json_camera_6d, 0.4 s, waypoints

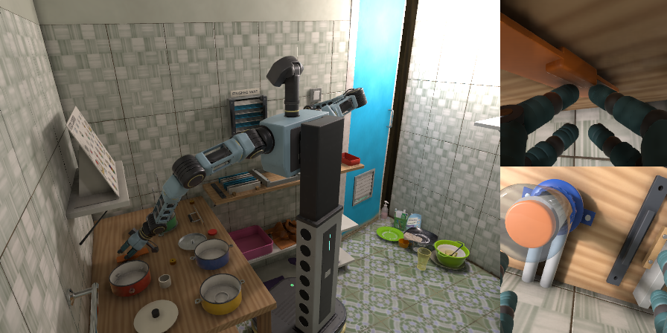R 373 -135 1902, 5 93 37, -71 29 -64, 112, tips 18 -66 131, 19 66 131, -19 66 131, -19 -66 131. L -529 361 1279, -71 62 33, -11 36 -93, 6, tips 18 11 132, 19 -11 131, -19 -12 131, -19 12 131. Base. Camera 817, -5 -93 -37
{"right": {"position": [0.373, -0.135, 1.902], "rotation": [0.701, 0.229, -0.675, -0.711, 0.289, -0.641], "gripper": 0.112, "thumb": [0.018, -0.066, 0.131], "index": [0.019, 0.066, 0.131], "middle": [-0.019, 0.066, 0.131], "ring": [-0.019, -0.066, 0.131]}, "left": {"position": [-0.529, 0.361, 1.279], "rotation": [0.691, 0.697, 0.192, -0.110, 0.363, -0.925], "gripper": 0.006, "thumb": [0.018, 0.011, 0.132], "index": [0.019, -0.011, 0.131], "middle": [-0.019, -0.012, 0.131], "ring": [-0.019, 0.012, 0.131]}, "base": [0.000, 0.000, 0.000]}

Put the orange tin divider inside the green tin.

{"right": {"position": [0.373, -0.135, 1.902], "rotation": [0.701, 0.230, -0.675, -0.711, 0.289, -0.641], "gripper": 0.112, "thumb": [0.019, -0.066, 0.131], "index": [0.019, 0.066, 0.131], "middle": [-0.019, 0.066, 0.131], "ring": [-0.019, -0.066, 0.131]}, "left": {"position": [-0.469, 0.355, 1.287], "rotation": [0.699, 0.689, 0.191, -0.113, 0.370, -0.922], "gripper": 0.007, "thumb": [0.019, 0.011, 0.131], "index": [0.019, -0.012, 0.131], "middle": [-0.019, -0.012, 0.131], "ring": [-0.019, 0.012, 0.131]}, "base": [0.000, 0.000, 0.000]}
